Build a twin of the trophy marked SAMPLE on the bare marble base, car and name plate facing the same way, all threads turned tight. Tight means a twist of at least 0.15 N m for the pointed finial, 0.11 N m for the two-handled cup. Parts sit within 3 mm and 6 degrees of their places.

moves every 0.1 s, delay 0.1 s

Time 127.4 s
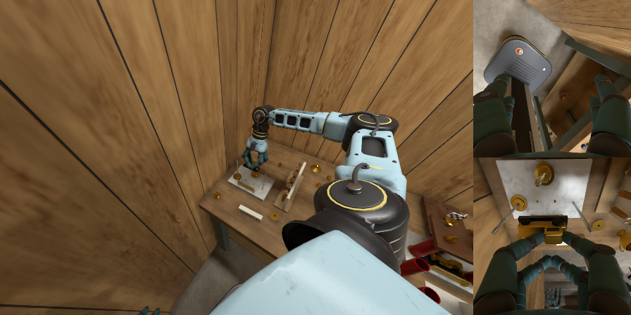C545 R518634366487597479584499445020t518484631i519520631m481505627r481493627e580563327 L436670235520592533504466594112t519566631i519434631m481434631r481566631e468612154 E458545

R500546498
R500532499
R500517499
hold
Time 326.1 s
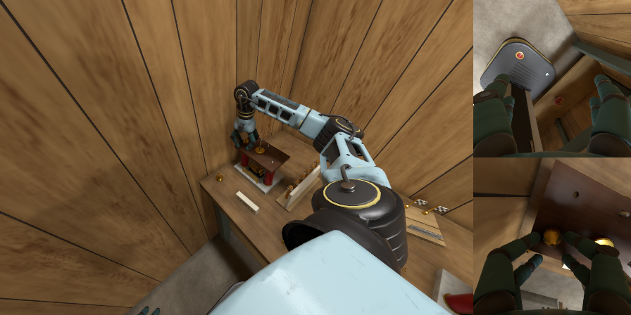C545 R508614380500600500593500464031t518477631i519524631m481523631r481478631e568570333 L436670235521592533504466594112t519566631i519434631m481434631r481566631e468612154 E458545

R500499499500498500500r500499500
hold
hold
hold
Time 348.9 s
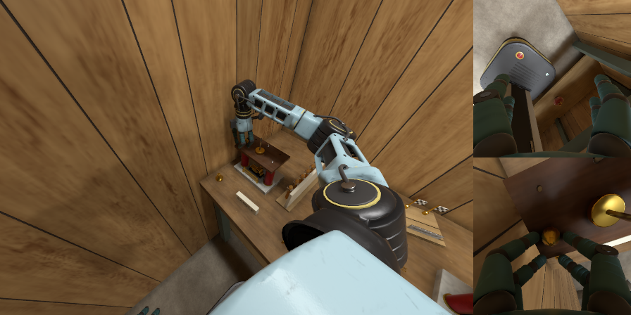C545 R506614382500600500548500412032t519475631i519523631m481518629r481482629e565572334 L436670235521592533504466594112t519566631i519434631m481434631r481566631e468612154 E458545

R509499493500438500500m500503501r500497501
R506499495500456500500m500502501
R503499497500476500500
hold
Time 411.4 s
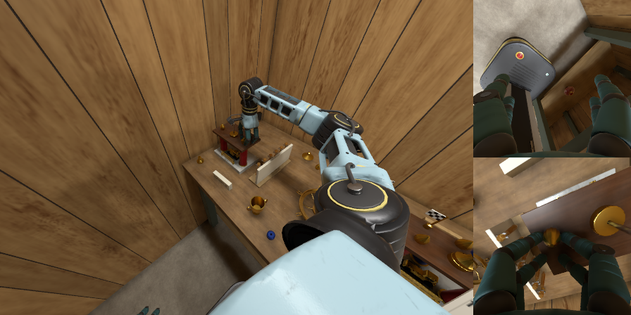C545 R512614388500600500464500593022t519481631i519519631m481515631r481485631e566568334 L436670235521592533504466594112t519566631i519434631m481434631r481566631e468612154 E458545

R500499497500512500500t500511496i500486495m500489495r500512494
R501499495500524500500t501515494i500478491m500482491r500519490
R501499493501537500500t500516494i500478491m500483492r500517491
R500499490501551500500i500478490
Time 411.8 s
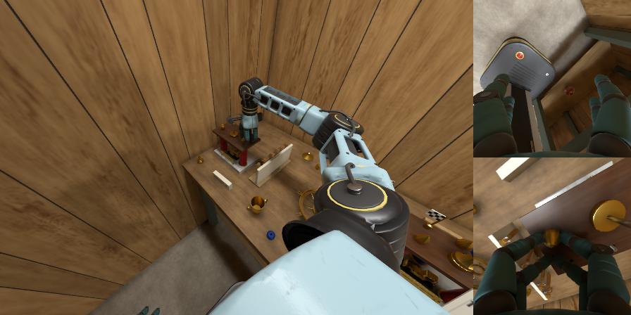C545 R512614387500600499477501597018t518483630i519517631m481507628r481495627e567568334 L436670235521592533504466594112t519566631i519434631m481434631r481566631e468612154 E458545

R498499489500562500500e506496498
R496499488500569500500
R494499489500571500500
R492499490500572500500
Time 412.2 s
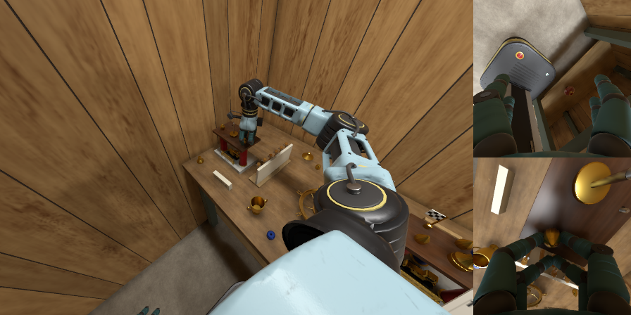C545 R512614384500600500541500591017t518483630i519517631m481506627r481495627e569567333 L436670235521592533504466594112t519566631i519434631m481434631r481566631e468612154 E458545

R491499492500572500500
R489499494500572500500
R488499496500572500500
R488499498500572500500
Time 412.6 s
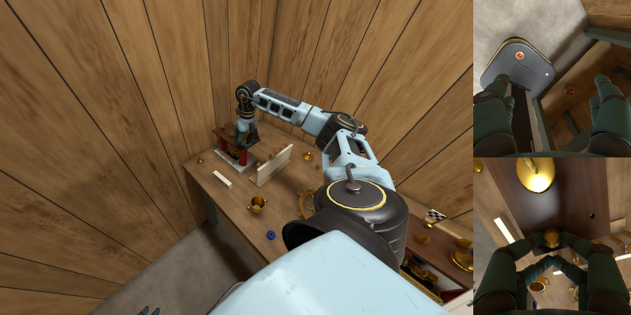C545 R509614381500600500595500532017t518484630i519517631m481506627r481495627e568568334 L436670235521592533504466594112t519566631i519434631m481434631r481566631e468612154 E458545

R489499500500572500500
R489499503500572500500
R490499505500572500500
R492499507501572500500
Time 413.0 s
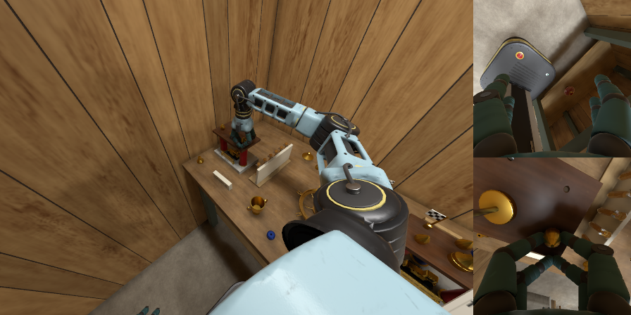C545 R505614382500600500587499451017t518484630i519517631m481506627r481495627e564569335 L436670235521592533504466594112t519566631i519434631m481434631r481566631e468612154 E458545

R494499507501568500500
R496499505501549500500
R498499502500527500500
hold
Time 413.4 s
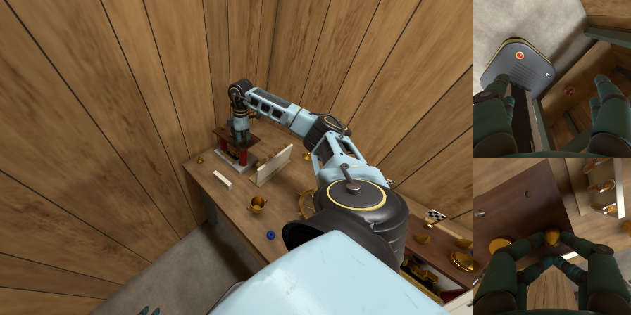C545 R503614384500600500528500404017t518484630i519517631m481506627r481495627e561571336 L436670235520592533504466594112t519566631i519434631m481434631r481566631e468612154 E458545

hold
hold
hold
R499499497500493500500t500507498i500488496m500494497r500506497
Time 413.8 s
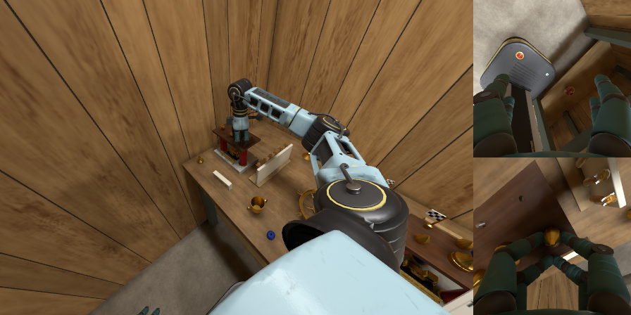C545 R503614385500600500519500402017t518484630i519517631m481506627r481495627e560571336 L436670235521592533504466594112t519566631i519434631m481434631r481566631e468612154 E458545

R500499496500483500500t499500500i500501500m500499500r500499500
R501499493500465500500t500498500i500502500m500502500r500498500
R503499491500448500500t500496500i500504500m500504500r500496500
R506499490500437500500t500494500i500506500m500510501r500489501
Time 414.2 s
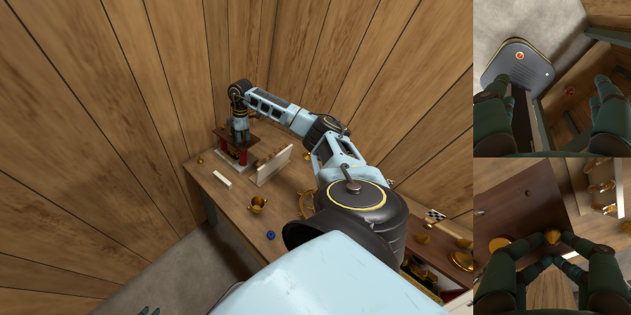C545 R503614384500600500542500409022t518481631i519519631m481508628r481493628e561571336 L436670235521592533504466594112t519566631i519434631m481434631r481566631e468612154 E458545

R509499491500432500500t500494500i500506500m500512502r500487502
R511499493500431500500t501498500i500504500m500511503r500488503
R510499494500431501500i500499500m500508502r500492502
R511499497500431501500i500499500
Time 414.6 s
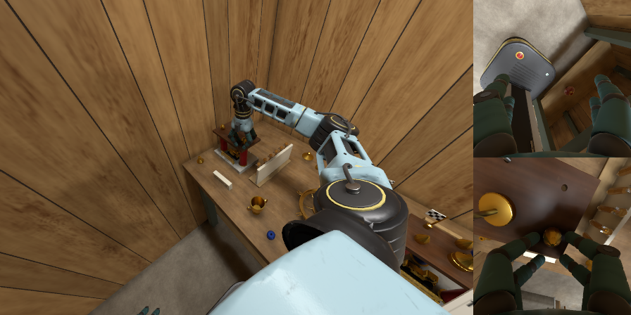C545 R506614381501600500594499465033t518476631i519525631m481520630r481481630e565569335 L436670235521592533504466594112t519566631i519434631m481434631r481566631e468612154 E458545

R511499499500431500500r500497501
R511499501500431500500
R510499503500431500500
R509498505500431500500
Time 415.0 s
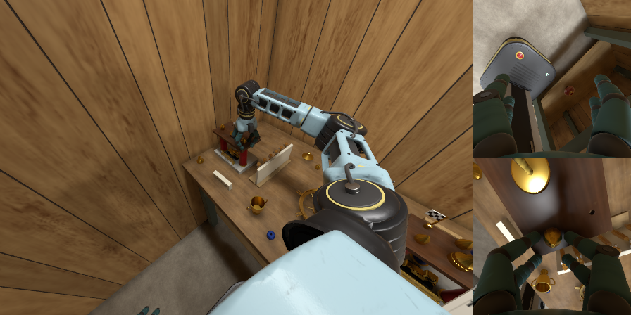C545 R510614381500600500590500543031t519477631i519524631m481523631r481477631e568568333 L436670235521592533504466594112t519566631i519434631m481434631r481566631e468612154 E458545

R507498507500431500500
R505499508500432500500
R503499509500431500500
R502499510500431500500
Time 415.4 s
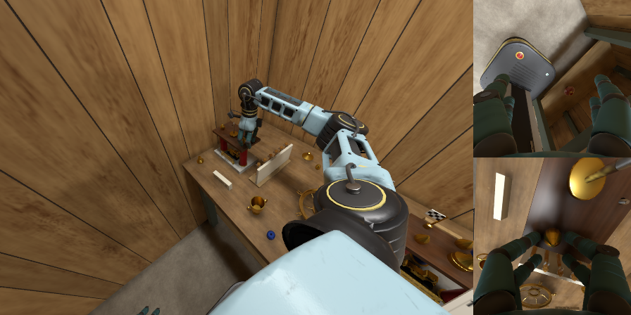C545 R512614384500600500533500595031t519477631i519524631m481523631r481477631e568567333 L436670235521592533504466594112t519566631i519434631m481434631r481566631e468612154 E458545

R500499509500435500500
R499499506501454500500
R499499502501475500500
hold
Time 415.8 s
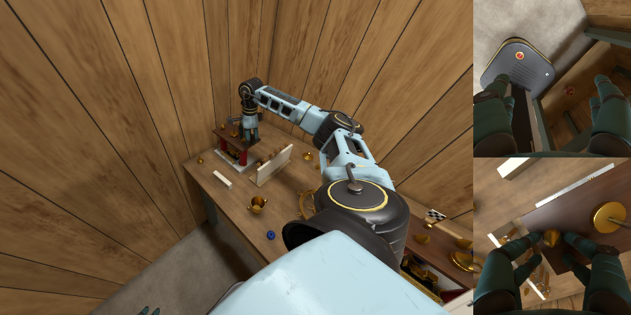C545 R512614387500600500467500594031t519477631i519524631m481523631r481477631e566567334 L436670235521592533504466594112t519566631i519434631m481434631r481566631e468612154 E458545

hold
hold
hold
R500499499t500511500i500489500m500490500r500511500
R500500500t500503499i500494499m500495499r500506499
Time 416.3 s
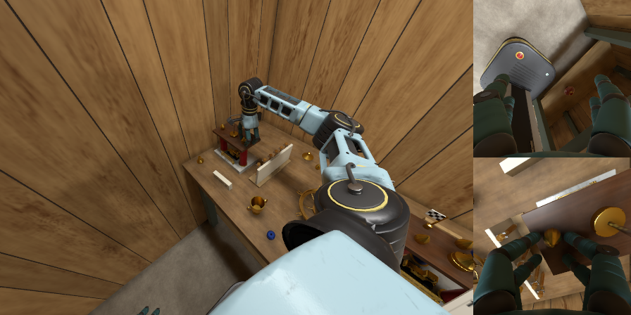C545 R512614387500600500463500593030t519477631i519524631m481523631r481477631e566567334 L436670235521592533504466594112t519566631i519434631m481434631r481566631e468612154 E458545

Rt500503500i500496500m500497500r500504500
R500500499500501500500i500501500m500496500r500505500
R500499499500502500500t500499500
R501499498500503500500
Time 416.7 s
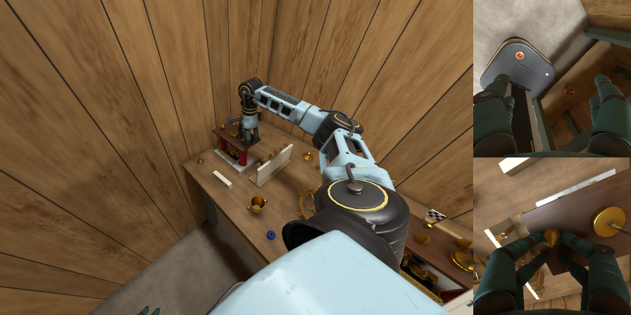C545 R512614388500600500463500593022t519481631i519519631m481516631r481485631e566568334 L436670235521592533504466594112t519566631i519434631m481434631r481566631e468612154 E458545

R501499498500506500500t500504499i500494498m500497499r500504498
R501499497500512500500t500510497i500486495m500489496r500511495
R501499495500524500500t500515495i500478491m500482491r500518491
R501499493500537500500t500515494i500478490m500483491r500517491
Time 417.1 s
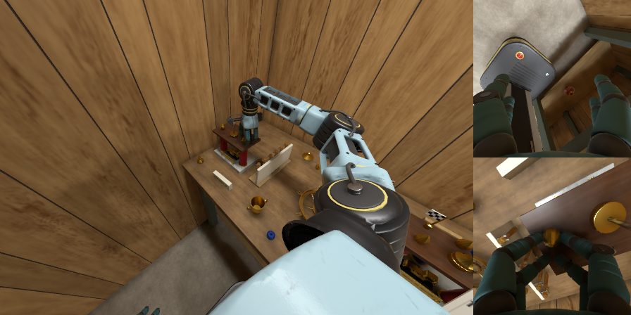C545 R512614387500600500472500596018t519482630i519517630m481509629r481493628e567567334 L436670235521592533504466594112t519566631i519434631m481434631r481566631e468612154 E458545

R500499490500552500500t500515494m500487493
R498499489500562500500i500478491m500488494r500512494
R496499488500569500500
R494499489500571500500
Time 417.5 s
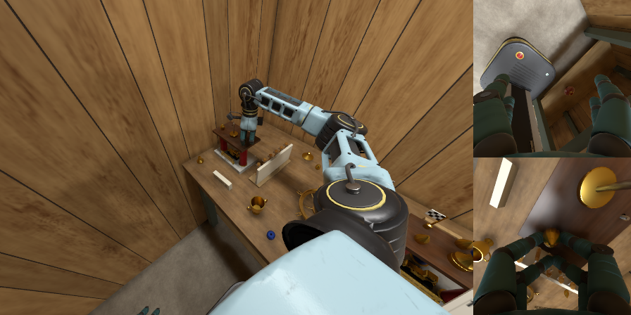C545 R512614384500600500530500595017t519483630i519516630m481506627r481495627e568568333 L436670235521592533504466594112t519566631i519434631m481434631r481566631e468612154 E458545

R492499490500572500500
R490499492500572500500e498498501
R489499494500572500500e495500502
R488499496500572500500
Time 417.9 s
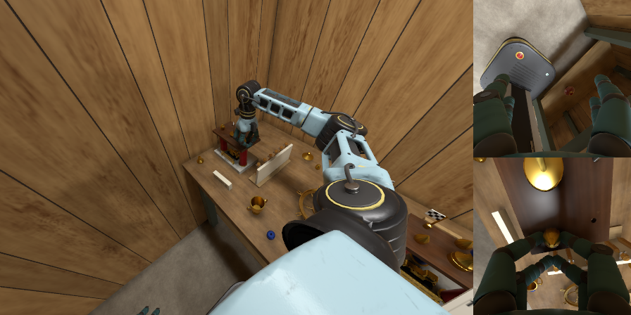C545 R510614382500600500591500542017t519483630i519517631m481506628r481495627e568568333 L436670235520592533504466594112t519566631i519434631m481434631r481566631e468612154 E458545

R488499499500572500500
R488499501500573500500
R489499504501573500500
R490499506501572500500
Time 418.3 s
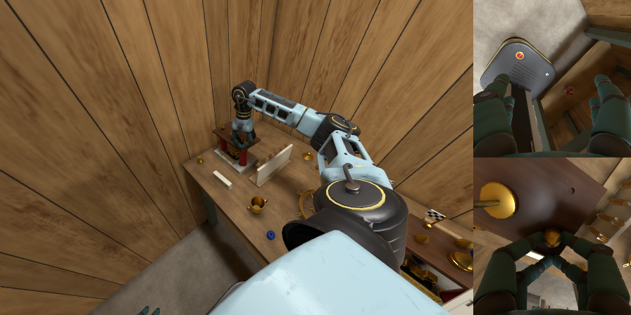C545 R506614382500600500592500460017t519483630i519517631m481506628r481495627e565569334 L436670235521592533504466594112t519566631i519434631m481434631r481566631e468612154 E458545

R492499507501572500500
R494499508500568500500
R497499506500549500500
hold
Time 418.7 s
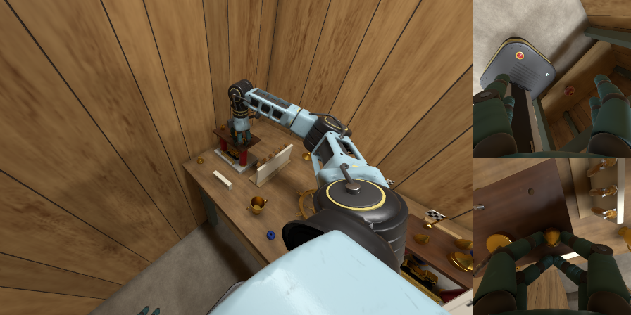C545 R503614384500600500534500406017t519484630i519517631m481506628r481495627e561571336 L436670235521592533504466594112t519566631i519434631m481434631r481566631e468612154 E458545

R500499500501509500500
hold
hold
hold
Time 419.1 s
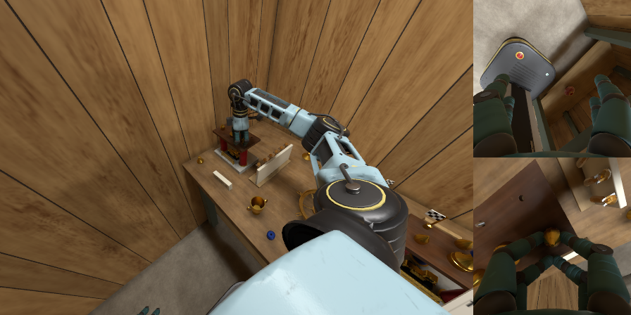C545 R503614385500600500520500402017t519484630i519517631m481506628r481495627e560571336 L436670235521592533504466594112t519566631i519434631m481434631r481566631e468612154 E458545

R500499498500493500500t500507498i500488496m500494497r500506497
R501499496500484500500t500499500i500499500m500501500r500501500
R502499493500466500500t500498500i500502500m500502500r500498500
R504499491500449500500t500496500i500504500m500504500r500496500
R506499491500437500500t500494500i500506499m500509501r500488501
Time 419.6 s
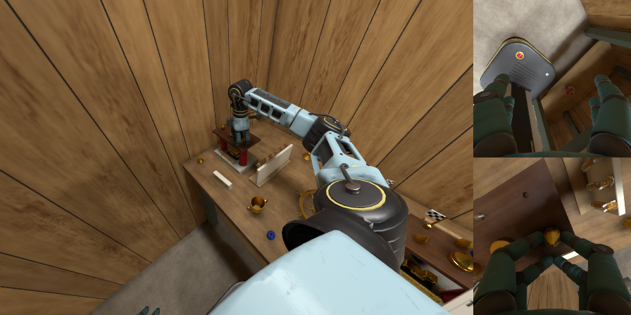C545 R503614384500600500536500407021t519481630i519518631m481508628r481494628e561571336 L436670235521592533504466594112t519566631i519434631m481434631r481566631e468612154 E458545

R508498491500433500500t500493500i500506499m500511502r500487502
R509499493500432500500t500497501i500503500m500511503r500488503
R510499495500431500500t500500501r500492502
R511499497500431500500t500502500i500499500m500505501r500495501
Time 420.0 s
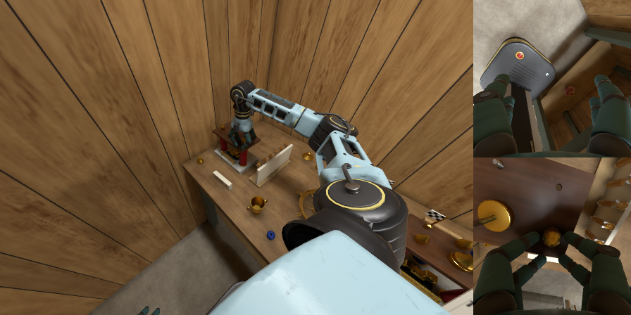C545 R506614382500600500590500455033t519475631i519524631m481518630r481482629e565570334 L436670235521592533504466594112t519566631i519434631m481434631r481566631e468612154 E458545

R511499499500431500500r500497501
R511499501500431500500i500499500
R510499503500431500500
R509499505500431500500r500499500
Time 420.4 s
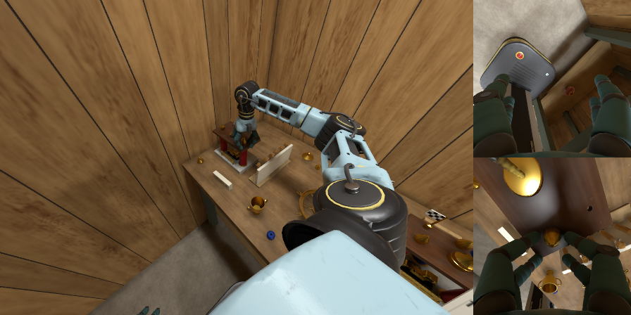C545 R509614381500600500594500533031t519477631i519524631m481523631r481477631e568568333 L436670235521592533504466594112t519566631i519434631m481434631r481566631e468612154 E458545

R507498507500432500500
R506499508500432500500
R504499509500431500500
R502499510500431500500
